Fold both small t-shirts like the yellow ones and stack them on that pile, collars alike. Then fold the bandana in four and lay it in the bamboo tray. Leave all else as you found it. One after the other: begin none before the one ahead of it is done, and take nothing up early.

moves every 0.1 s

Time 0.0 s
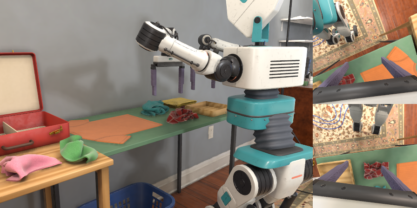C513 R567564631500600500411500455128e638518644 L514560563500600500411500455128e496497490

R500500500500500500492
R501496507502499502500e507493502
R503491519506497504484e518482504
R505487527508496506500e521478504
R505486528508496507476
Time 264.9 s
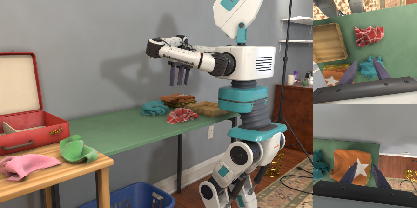C513 R548574754487598513577501563057e630517732 L530564663491599511426500432060e499508591

R496484483497499497509
R493484480497498497500
R492485478498498498509
R492486476498499498500
R491486475498499497508
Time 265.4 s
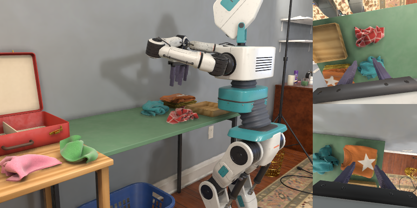C513 R544566742491599509576501565082e624512728 L530564663491599511426500432060e499508591

R489487473498499497500
R488488470498499498509
R487489469497499498500
R486491467497498497508
R485492465498498497500
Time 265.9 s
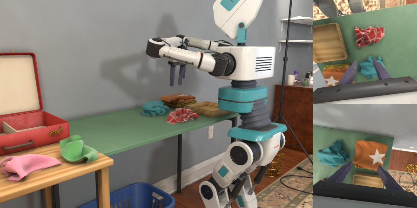C513 R538560727496600504574500567100e614509719 L530564663491599511426500432060e499508591

R486493467498499498500
R491496479
hold
hold
hold
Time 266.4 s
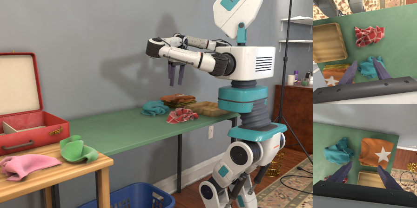C513 R534559717498600503574500568100e609508714 L530564663491599511426500432060e499508591

R500502498499494501494 L487500496501492498497
R499503496499488503487 L475500493502485496500
R499504495499486503500 L471501492503483494500
R499504496499486503480 L472502493504483495500
R498505496499486503500 L473502494504482496497
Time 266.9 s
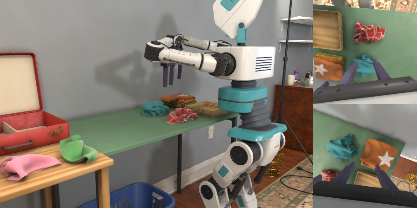C513 R533560715492600500557504582080e611509717 L517564659496599514448510415055e498511581

R497506495498486503492 L475502495503482496495
R497506495498486503500 L476503496503483495500
R497506495499486503494 L477504497503483495500
R496506494499486503500 L478504498503483495500
R496506495498486503493 L479504499503483496497
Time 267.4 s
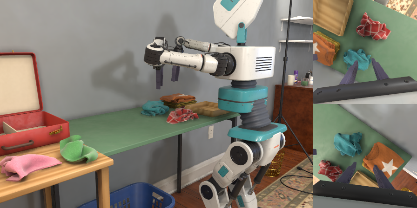C513 R531564712487599495532509594060e613512720 L504566657500598519480518404049e498515572

R496507495498486503500 L480504501504483496500e501503491
R496507495499486503493 L481504502504483495500e501502492
R495507494499486503500 L482505503504483495500e501502494
R495507494499487503494e501504501 L484506504503483495496
R495508494499487503500e501505501 L485505506503482495500
